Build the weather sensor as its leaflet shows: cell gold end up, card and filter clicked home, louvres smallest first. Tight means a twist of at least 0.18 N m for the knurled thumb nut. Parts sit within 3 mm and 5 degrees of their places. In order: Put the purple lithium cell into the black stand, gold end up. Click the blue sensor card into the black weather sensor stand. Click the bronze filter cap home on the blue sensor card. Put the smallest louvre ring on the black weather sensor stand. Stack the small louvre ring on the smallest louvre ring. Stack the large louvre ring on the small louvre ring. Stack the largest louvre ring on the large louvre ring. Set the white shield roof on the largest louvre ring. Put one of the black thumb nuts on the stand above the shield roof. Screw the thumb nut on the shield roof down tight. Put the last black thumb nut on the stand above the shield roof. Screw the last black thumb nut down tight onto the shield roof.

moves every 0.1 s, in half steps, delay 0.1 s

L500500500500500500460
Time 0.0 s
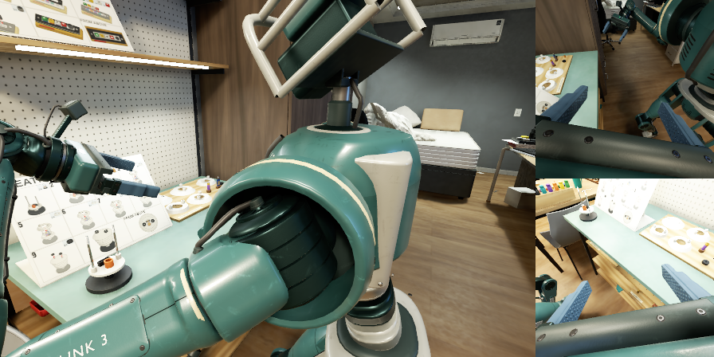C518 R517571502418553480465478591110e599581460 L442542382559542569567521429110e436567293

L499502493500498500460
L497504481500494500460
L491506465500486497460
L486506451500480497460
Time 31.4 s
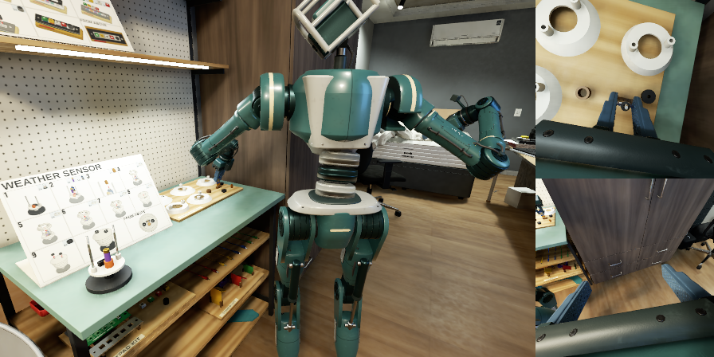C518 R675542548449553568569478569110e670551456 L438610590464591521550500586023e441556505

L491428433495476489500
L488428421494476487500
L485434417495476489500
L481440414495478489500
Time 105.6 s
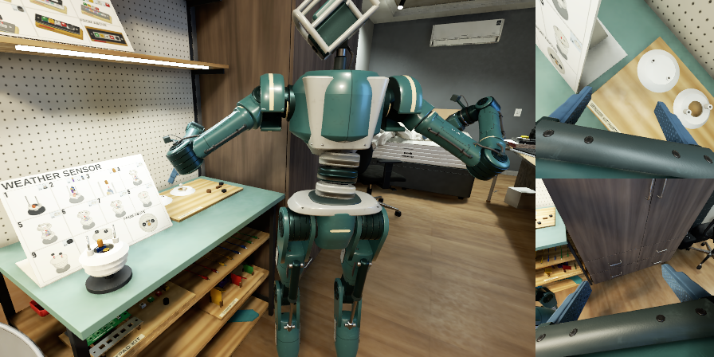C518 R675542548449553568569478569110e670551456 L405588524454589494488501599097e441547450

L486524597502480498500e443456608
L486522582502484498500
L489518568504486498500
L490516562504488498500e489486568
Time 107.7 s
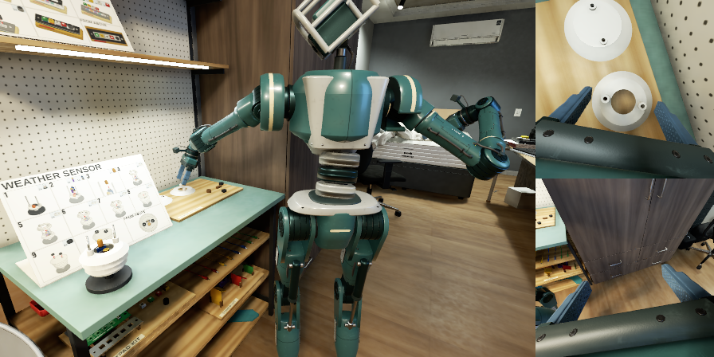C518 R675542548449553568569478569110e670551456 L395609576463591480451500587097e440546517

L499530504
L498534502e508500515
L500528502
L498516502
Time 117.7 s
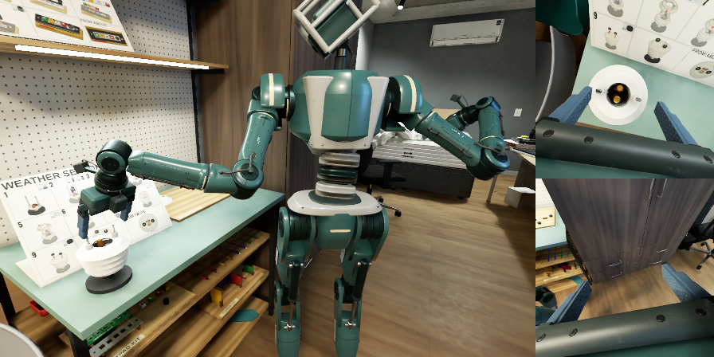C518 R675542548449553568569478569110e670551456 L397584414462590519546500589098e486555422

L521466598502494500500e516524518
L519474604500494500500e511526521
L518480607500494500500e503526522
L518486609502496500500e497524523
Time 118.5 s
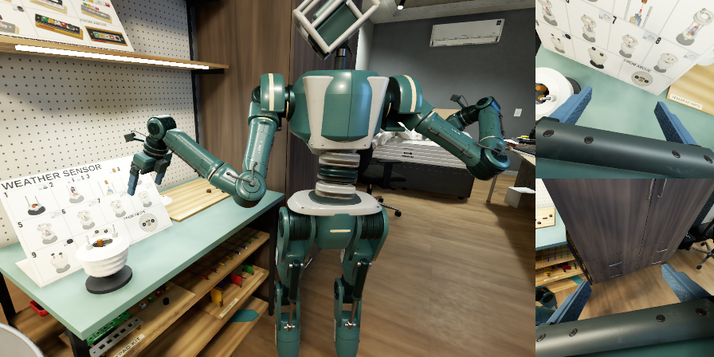C518 R675542548449553568569478569110e670551456 L406574459459590517539500592098e489565431

L518498607499500496500e463496507
L514502607e450490504
L510506610499502496500e439486510
L510508608499502496500e429480511
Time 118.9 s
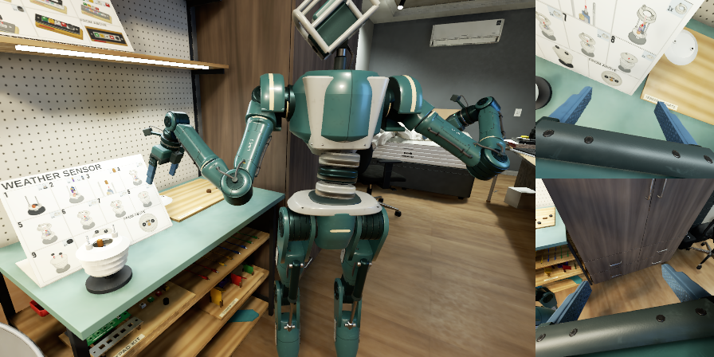C518 R675542548449553568569478569110e670551456 L410574483461591516538501592098e480564432

L504512608499502496500e420480522
L498518607499502494500e411472530
L490524608499504494500e413476545
L483528603497504494500
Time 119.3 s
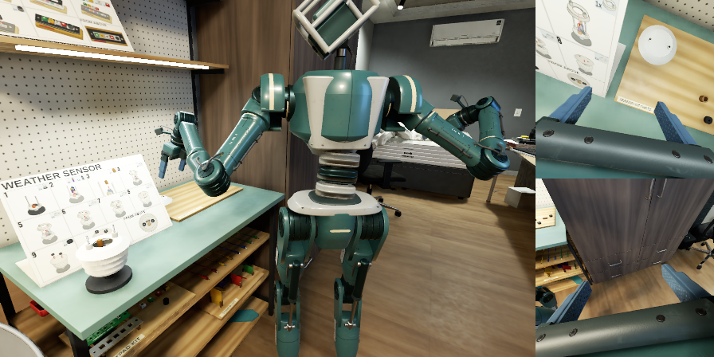C518 R675542548449553568569478569110e670551456 L410577506465592515540500592098e463559437

L470534597497506492500
L457540590499506492500
L443546578499506492500
L434552569497508490500
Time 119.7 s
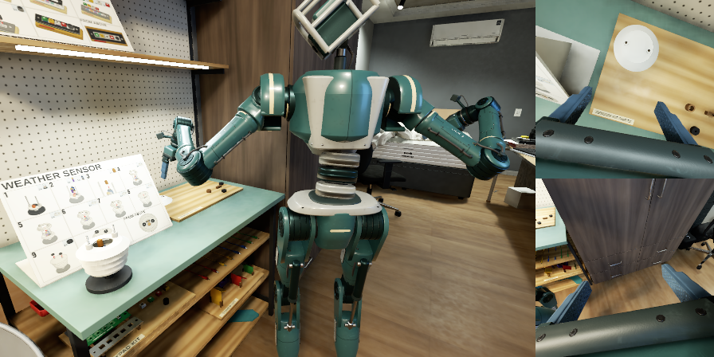C518 R675542548449553568569478569110e670551456 L403586527471595514543500590098e447556451

L427556558497508490500
L424558550497508492500
L424560540497508492500
L427560531499506494500
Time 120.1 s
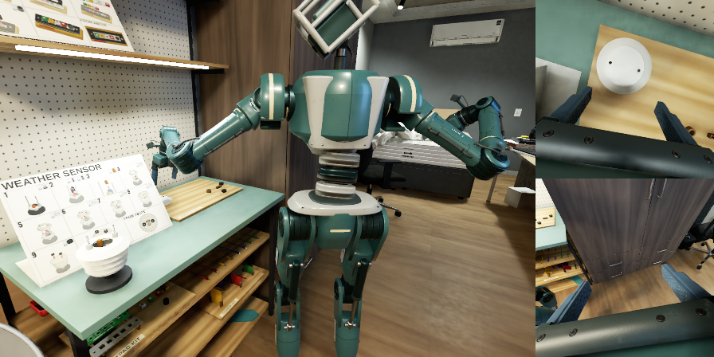C518 R675542548449553568569478569110e670551456 L387598539478597511548501588098e437552466

L438558522499504496500
L455550514499504496500
L474538505
L490526503
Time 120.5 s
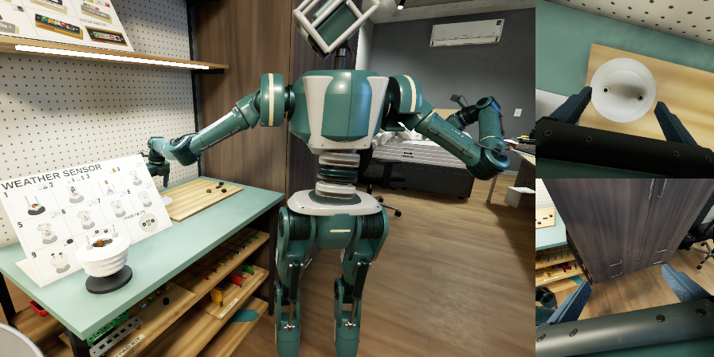C518 R675542548449553568569478569110e670551456 L375610544482598510551500586098e433549480

L498516500
hold
L500502500
hold
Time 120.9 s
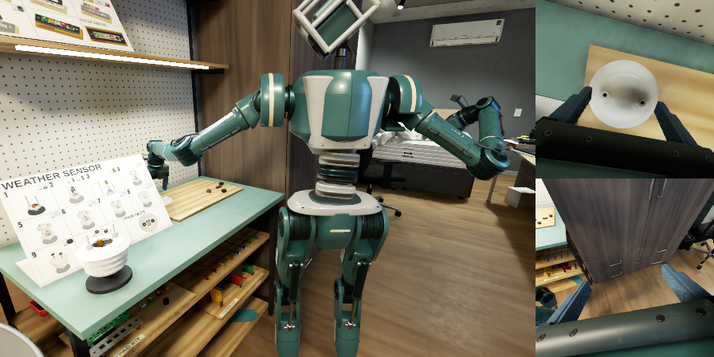C518 R675542548449553568569478569110e670551456 L375612544482598511551500586098e433550482

L500502500500500500491
L500506502
L500510502
L500512502
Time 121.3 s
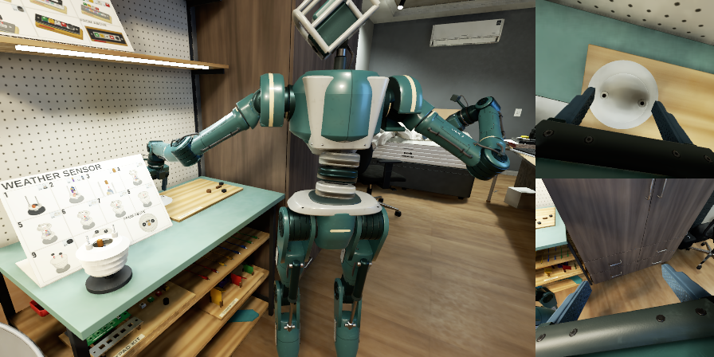C518 R675542548449553568569478569110e670551456 L375613544482598511551500586089e433550482

L500510502
L500510502
L500510500
L500512500
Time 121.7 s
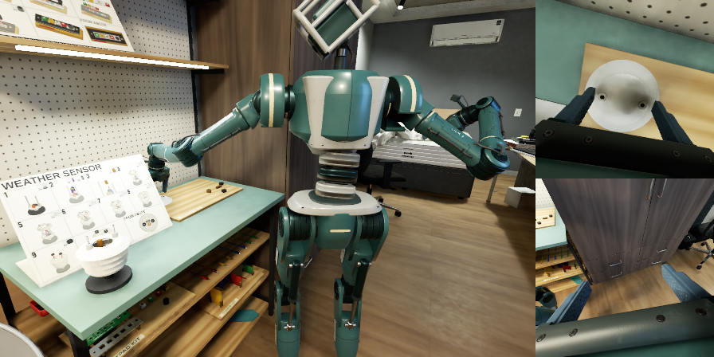C518 R675542548449553568569478569110e670551456 L375616545482598511551500586089e434551483

L500512500
L500512500
L500510500
L500510500
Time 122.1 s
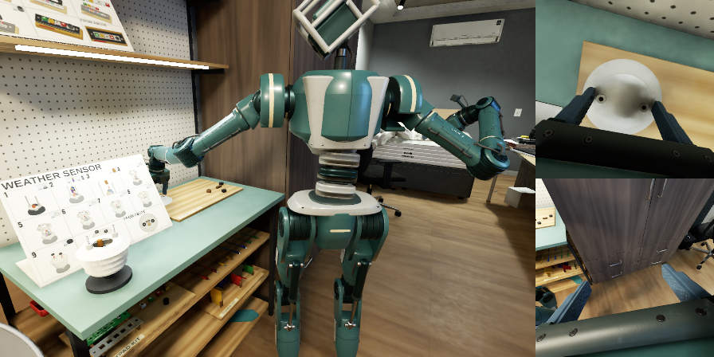C518 R675542548449553568569478569110e670551456 L375618545482598511551500586089e434551484

L500510500
L500500500
hold
hold
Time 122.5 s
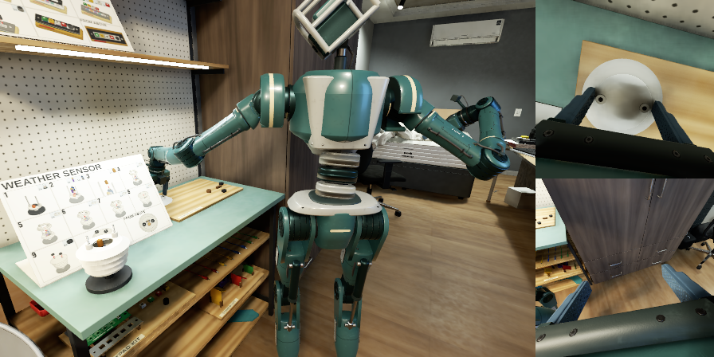C518 R675542548449553568569478569110e670551456 L375619545482598511551500586088e434552484

hold
hold
hold
L500500500500500500487
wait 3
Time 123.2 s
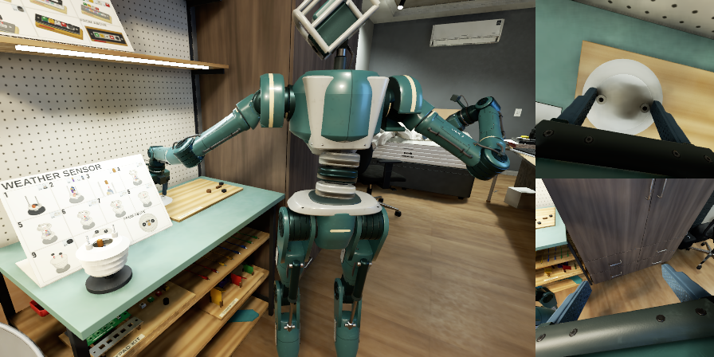C518 R675542548449553568569478569110e670551456 L375619545482598511551500586083e434552484

hold
L500502500500500500492
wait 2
L502488498
L508474497500500498500
L525460491499502496500
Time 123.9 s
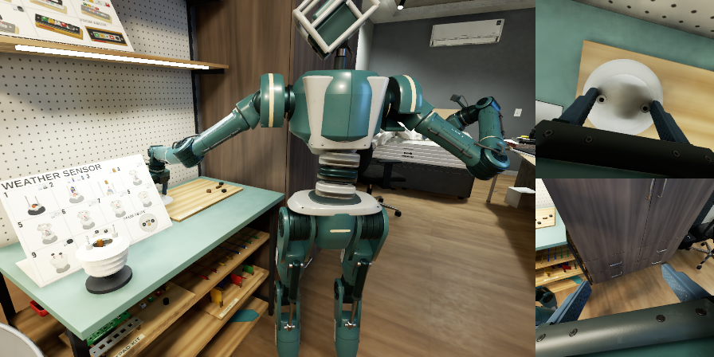C518 R675542548449553568569478569110e670551456 L375617544482598511551500586083e434551483

L546456480497502494500
L567452469495502493500
L582450463495502491500e514502434
L587450457495502491500e520508437
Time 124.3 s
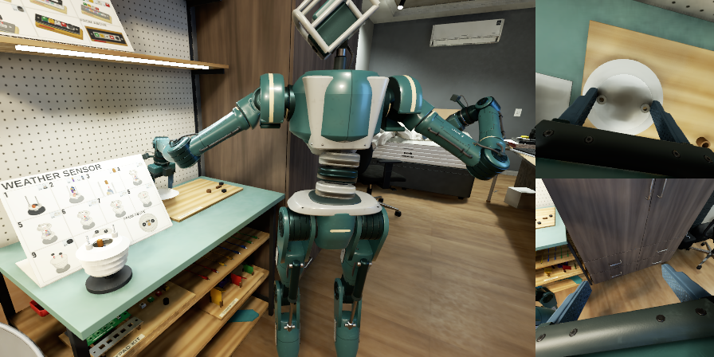C518 R675542548449553568569478569110e670551456 L387607539486599509552499585083e434549473

L587452453495502491500e523508441
L586452449495502491500
L584454445495502491500
L577452438495500491500e525494440
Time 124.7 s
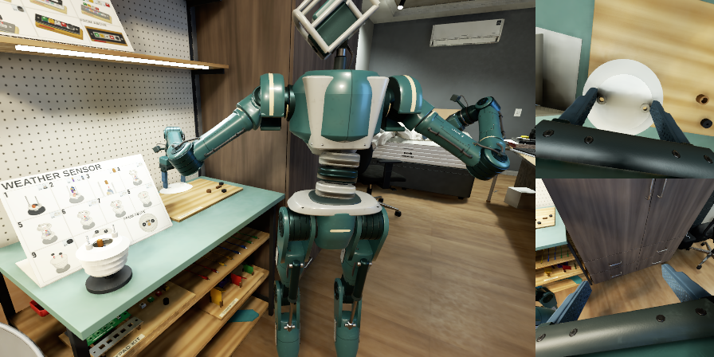C518 R675542548449553568569478569110e670551456 L405596528492599506554499584083e439551459

L568452431495500493500e524482434
L550452421495498495500
L533452411
L512458404500496500500
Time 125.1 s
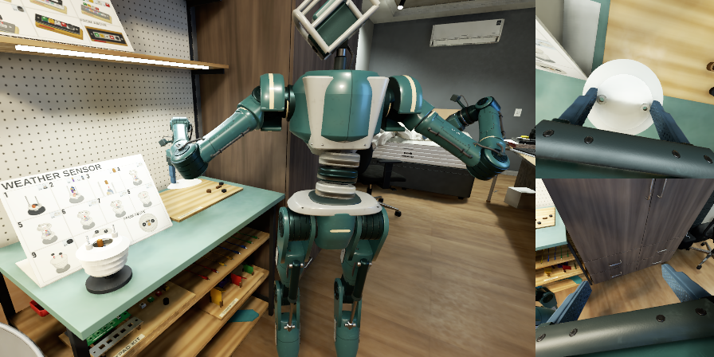C518 R675542548449553568569478569110e670551456 L418585512496600503553499585083e445549445

L493466400502496502500
L479472398502496504500
L471478399501496504500
L467484397501496504500
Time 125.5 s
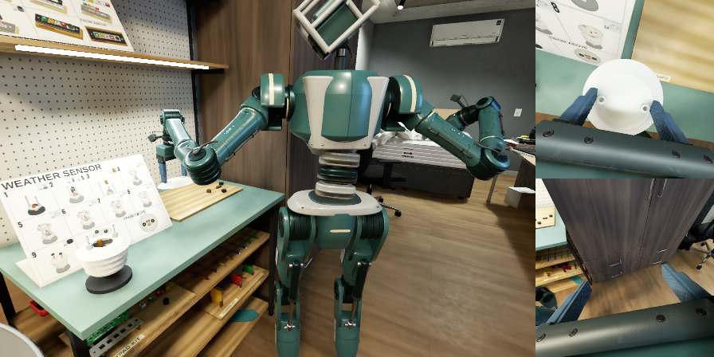C518 R675542548449553568569478569110e670551456 L416578490494600505551499586083e458549431

L467488397503498506500e552502469
L467492397503498506500e549502476
L469496397501498506500e543492474
L469496397501498506500
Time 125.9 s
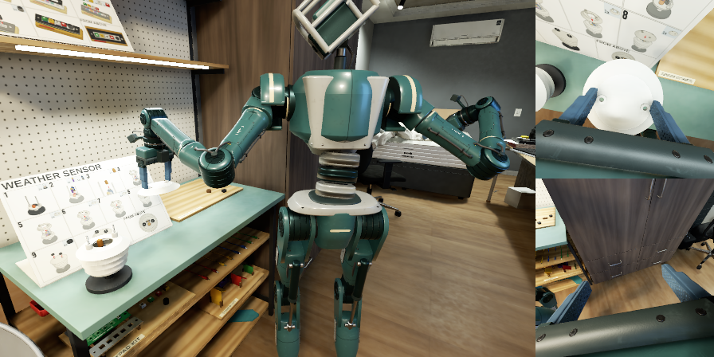C518 R675542548449553568569478569110e670551456 L408576468490599507549499587083e469548424

L471498397503498506500
L471500397
L471502397501498504500e517496492
L473504397501498506500e512500496
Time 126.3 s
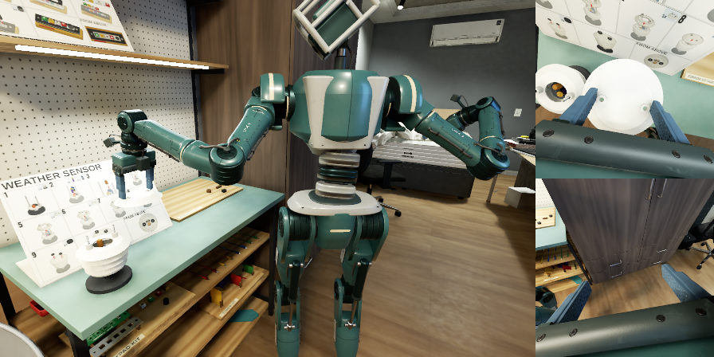C518 R675542548449553568569478569110e670551456 L401575445487599508548499588083e476544418

L473508399e504506501
L473510399501500504500e493506505
L476516406502500504500e490500503
L480520422501500504500e490498503
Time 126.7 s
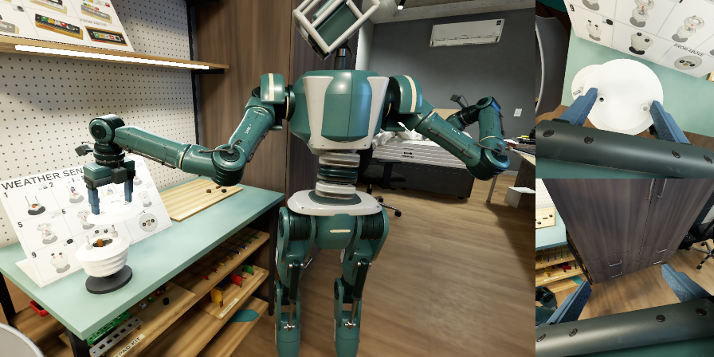C518 R675542548449553568569478569110e670551456 L396577423484598510548499588083e476545419

L484520442e485508510
L490522467e489514511
L496522486500500500500e497510506
L499512496e501506504
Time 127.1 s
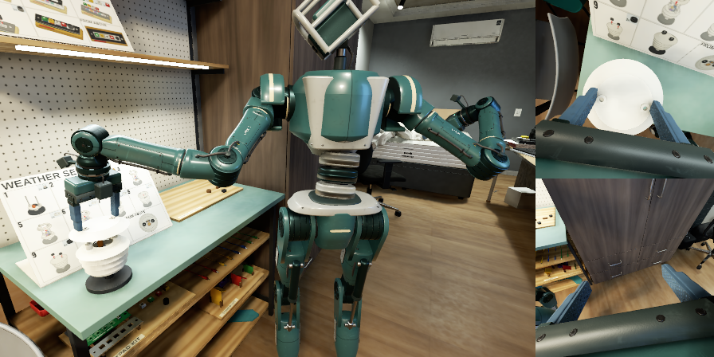C518 R675542548449553568569478569110e670551456 L393582412482598510548500588083e474546420

Le500502502
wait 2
L500500500
hold
L500502500500500502500
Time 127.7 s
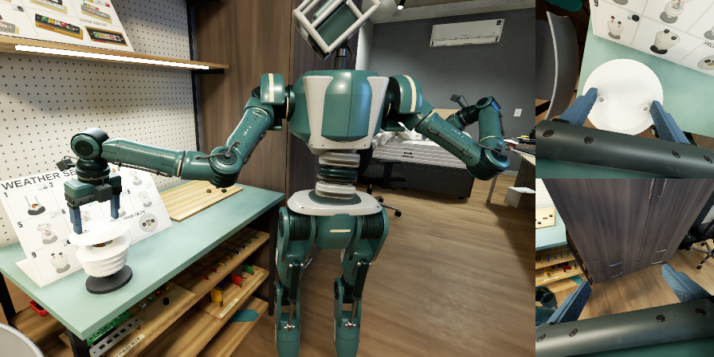C518 R675542548449553568569478569110e670551456 L393583412482598510548500588083e474546420

L498504500499500504500
hold
L500504502
L500506500
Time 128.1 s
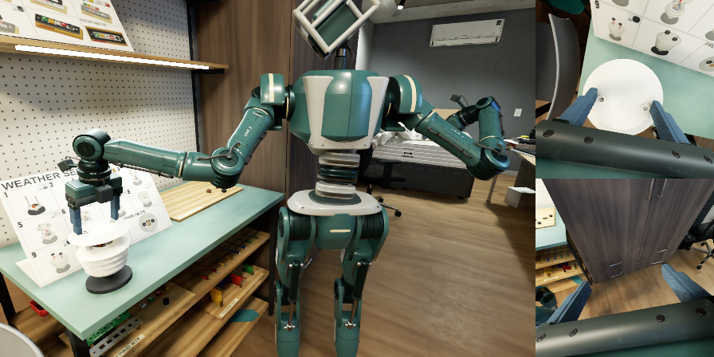C518 R675542548449553568569478569110e670551456 L392584412481598509548501588083e475547421

L500508500
L500510500
L500510500
L500510500
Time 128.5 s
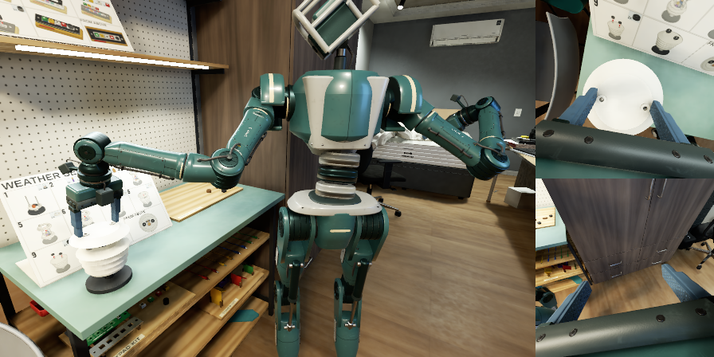C518 R675542548449553568569478569110e670551456 L393586412481598510548501588083e475548421

L500510500
L500510500
L500508500
L500508500
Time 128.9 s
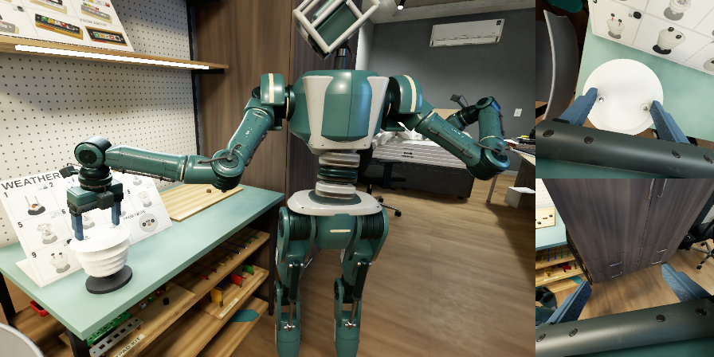C518 R675542548449553568569478569110e670551456 L392588412481598510548501588083e475548421

L500510500
L500510500
L500510500
L500510500
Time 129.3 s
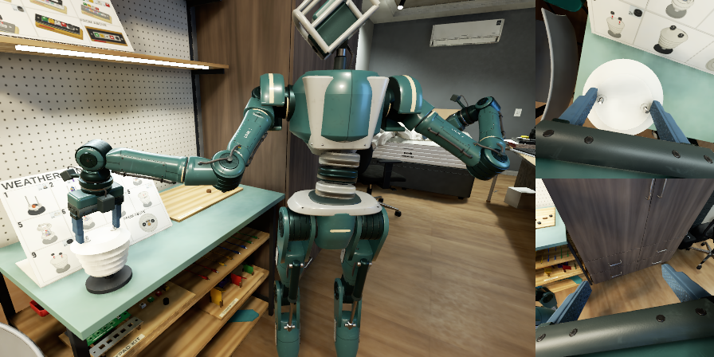C518 R675542548449553568569478569110e670551456 L392590412481598510548501588083e475549422

L500510500
hold
L500500500
hold
hold
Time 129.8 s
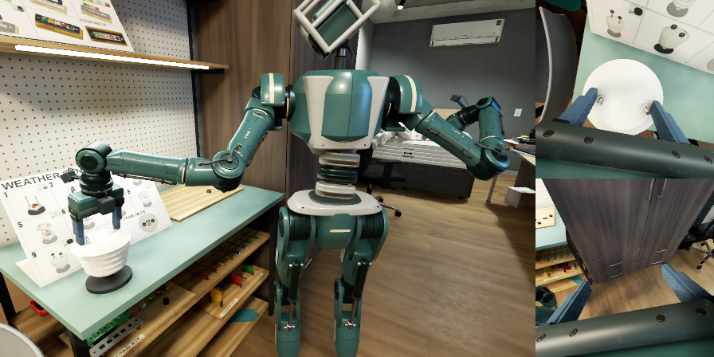C518 R675542548449553568569478569110e670551456 L392591412481598510548501588083e475549422

hold
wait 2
L500500500500500500510
hold
hold
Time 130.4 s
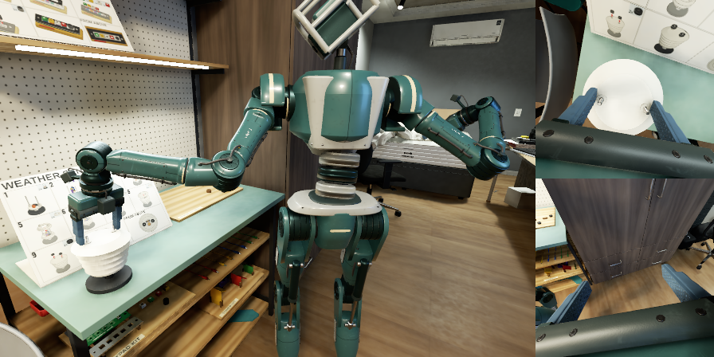C518 R675542548449553568569478569110e670551456 L392591412481598510548501588087e475549422

hold
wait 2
L502494500
L504486498
L504478498
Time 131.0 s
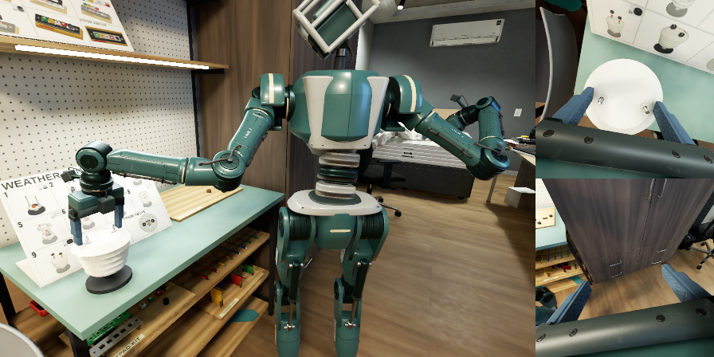C518 R675542548449553568569478569110e670551456 L393590412481598510548501588093e475549422

L506474497
L504478498
hold
L500498500
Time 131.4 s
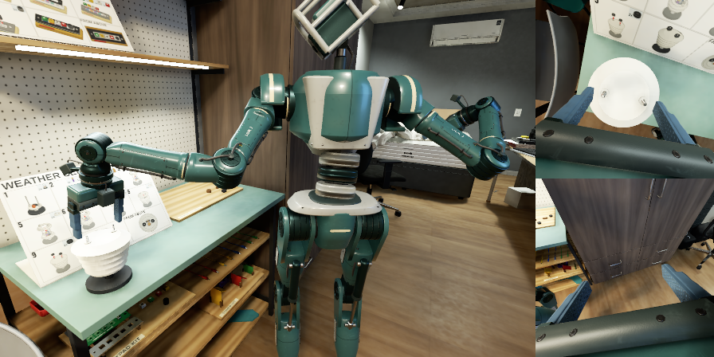C518 R675542548449553568569478569110e670551456 L394585411481598510548501588093e476547420

hold
hold
L504498512500496498460
L508496527497494494460
L512492547495492491460
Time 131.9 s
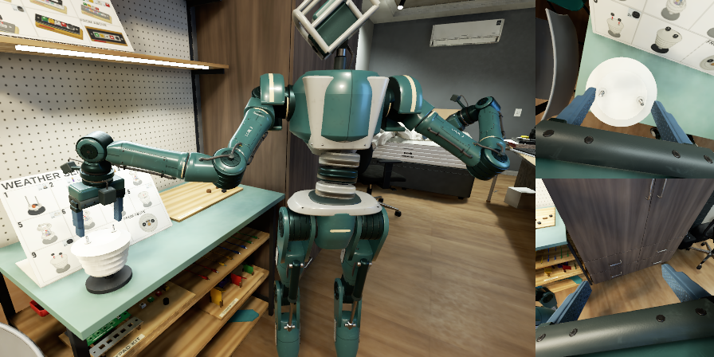C518 R675542548449553568569478569110e670551456 L394585413482598509546501589082e476547420

L516490562495488489467e495512509
L520488580494484487500e488518516
L524486594494482483500e480514517
L525486600493482481500e472512520
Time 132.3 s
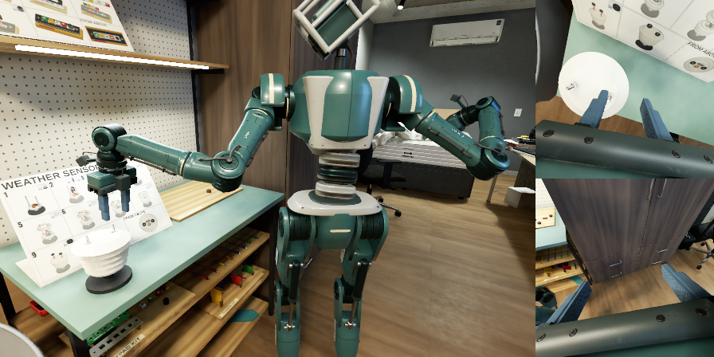C518 R675542548449553568569478569110e670551456 L398583428490599503537501593046e475550422

L525488602494482483500e467510522
L527490601496480482500e466498516
L527492603498480482500e463486509
L527494603498480484500e459478507
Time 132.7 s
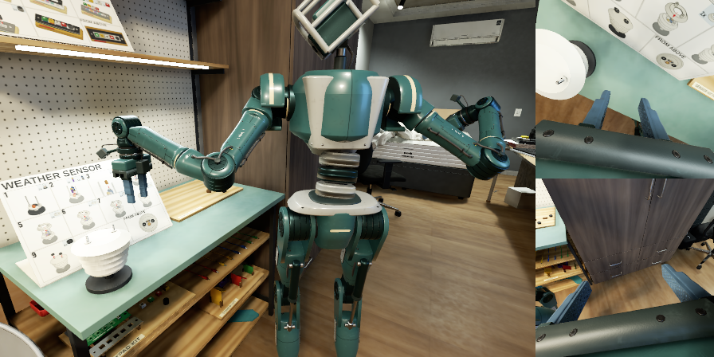C518 R675542548449553568569478569110e670551456 L404580450503600498524501597045e469551426

L527496603498480484500e457474510
L530498605500480486500e454478518
L530500605500480486500e453488526
L530502605500480488500e454500534
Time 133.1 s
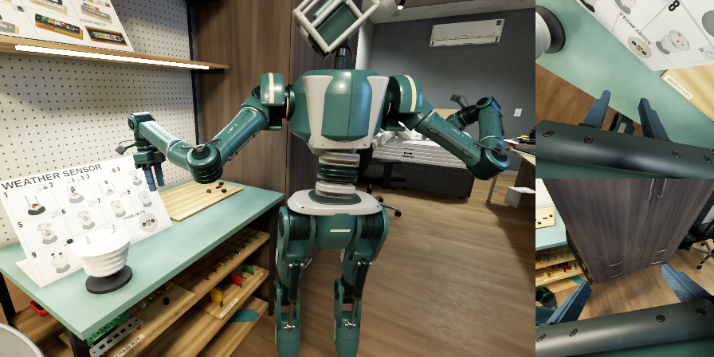C518 R675542548449553568569478569110e670551456 L410579473514599498509501600045e460547428

L528504605501480490500e454494534
L527508603501480492500e456490534
L529512603501480494500e461500541
L529514603503480496500e461496541
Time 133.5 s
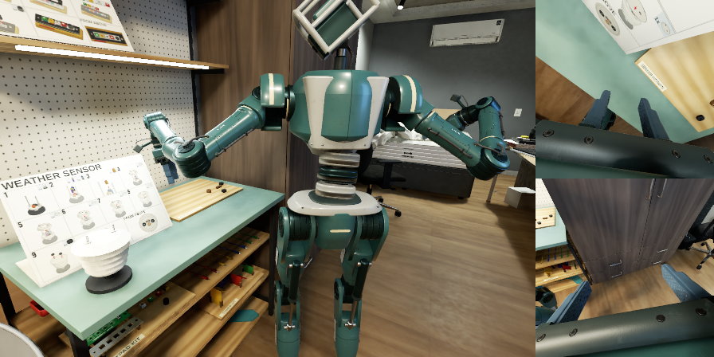C518 R675542548449553568569478569110e670551456 L417581495521598500494502600045e450545436

L529518603503480496500e459486542
L529522599502478498500e462492547
L529526599502478500500
L531528599500478502500
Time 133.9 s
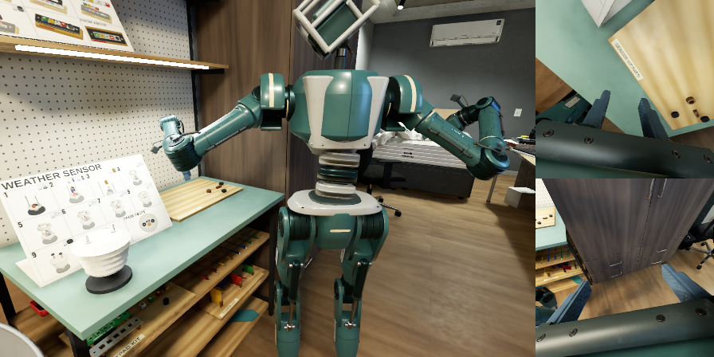C518 R675542548449553568569478569110e670551456 L424585517523597504478501598045e441544446

L531530597501478504500
L531534597501478508500
L532538595499476508500
L532538593497474508500e475496576
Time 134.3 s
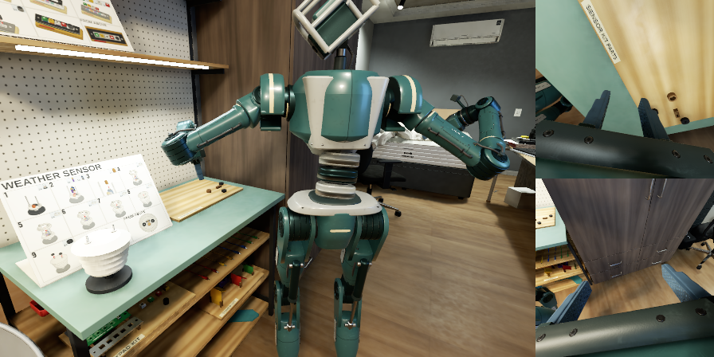C518 R675542548449553568569478569110e670551456 L431592538518598506463501593045e434543459

L534538592497474510500e482504583
L536538588498474512500e491510586
L535536584495472511500e507530588
L536538580495470511500e526550589
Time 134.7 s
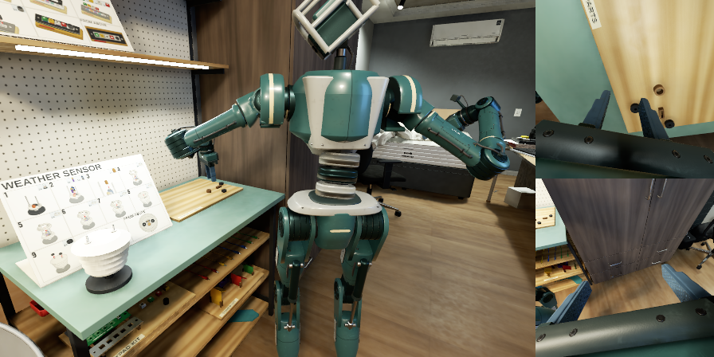C518 R675542548449553568569478569110e670551456 L439601557510599505445501584045e430543477

L540542578493470511500e539560588
L536542562493476511500e544552575
L528538543495482509500
L517534522497490504500
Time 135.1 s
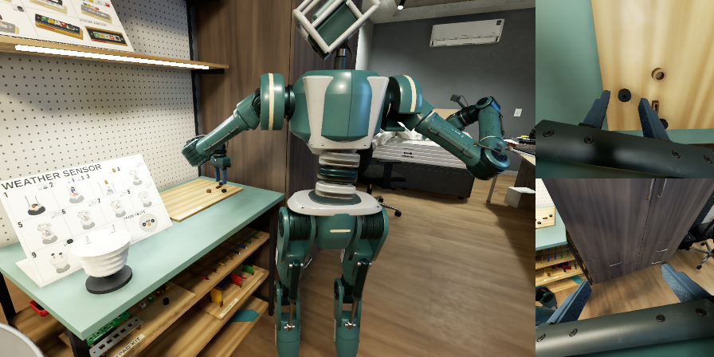C518 R675542548449553567569478569110e670551456 L447609572501600501429501571045e437554496

L507526509500496502500
L500514502
L500506498500500500500
hold
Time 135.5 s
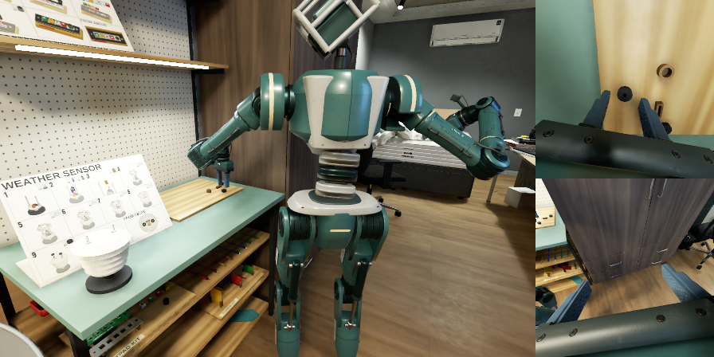C518 R675542548449553568569478569110e670551456 L449614574500600500427500568045e441558499

hold
L500500502500496500500
L500502502500492500500
L500502500500488500500
L500504500500484500500
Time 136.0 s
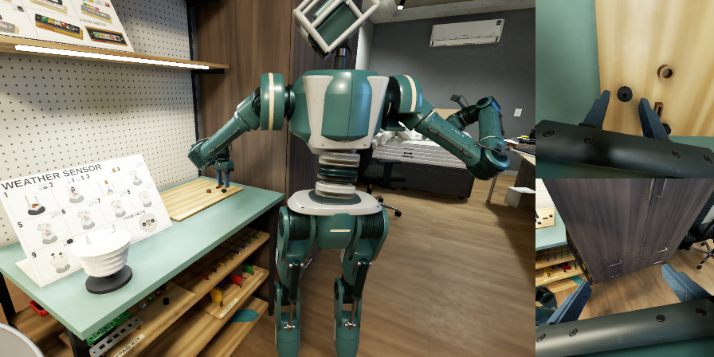C518 R675542548449553568569478569110e670551456 L449614574500600500425500566045e441558500

L500506500502478500500
L500510502502474500500
L498514502500472500500
L498518500500472500500
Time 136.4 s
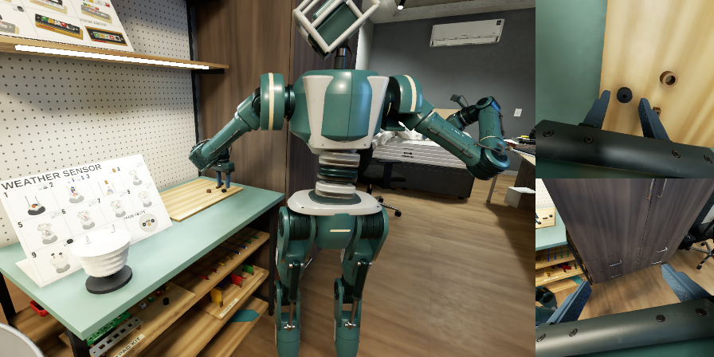C518 R675542548449553568569478569110e670551456 L449616575500600500415500553045e442559499

L500520500500474500500
L500518500500476500500
L500514502500480500500
L500512500500486500500
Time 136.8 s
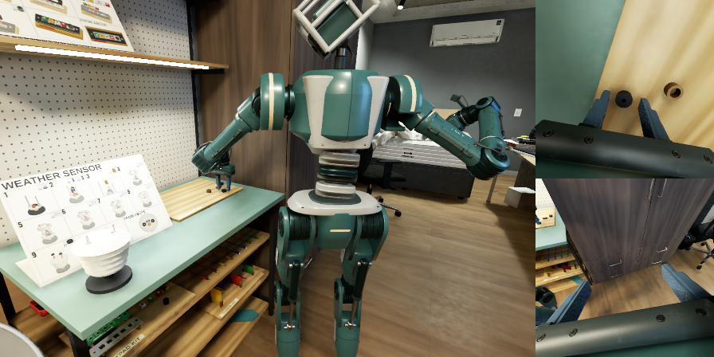C518 R675542548449553568569478569110e670551456 L448619575500600500406500535045e445562500

L500508500500490500500
L500506500500494500500
hold
hold
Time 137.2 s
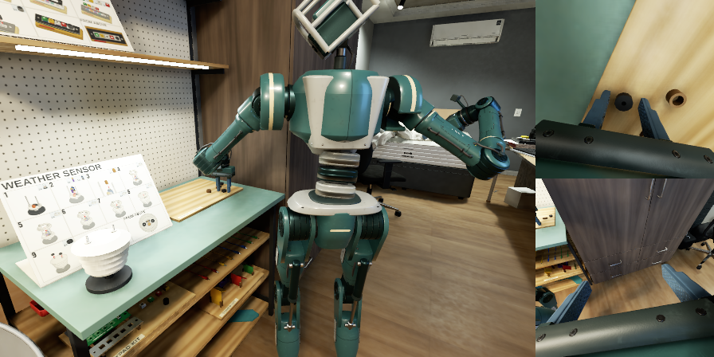C518 R675542548449553568569478569110e670551456 L449622575500600500404500527045e446563500

hold
L500500500500500500460
L500500500500500500460
L500500500500500500460
L500500500500500500467
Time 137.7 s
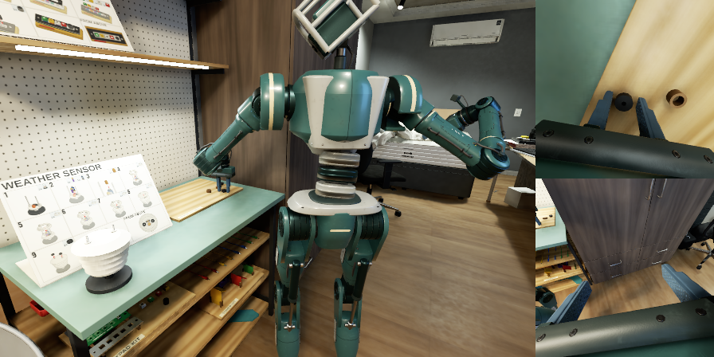C518 R675542548449553568569478569110e670551456 L449622575500600500404500527033e446563500

hold
hold
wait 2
L498486498
L495470495500502500500
